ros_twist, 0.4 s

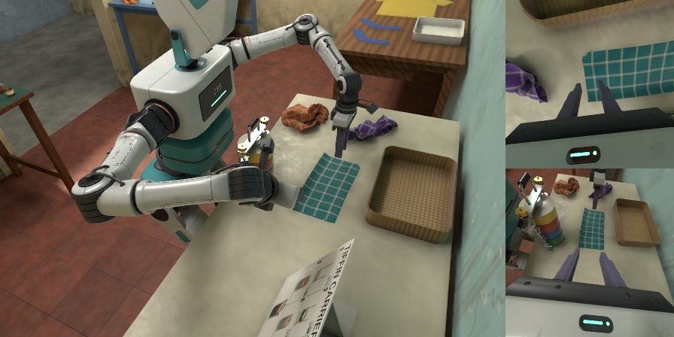R 467 -256 229, 8 70 -71, 99 -11 0, 50. L 520 163 55, 0 -3 -100, -8 -100 3, 41. Base. Camera 661 -837 855, -33 67 -66, 92 39 -6

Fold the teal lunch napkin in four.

right_twist: {linear: {x: 0.000, y: 0.000, z: 0.000}, angular: {x: 0.01, y: -0.02, z: 0.00}}
right_gripper: {position: 0.050}
left_twist: {linear: {x: 0.007, y: 0.001, z: -0.074}, angular: {x: -0.09, y: 0.01, z: -0.03}}
left_gripper: {position: 0.041}
cmd_vel: {linear: {x: 0.000, y: 0.000}, angular: {z: 0.000}}
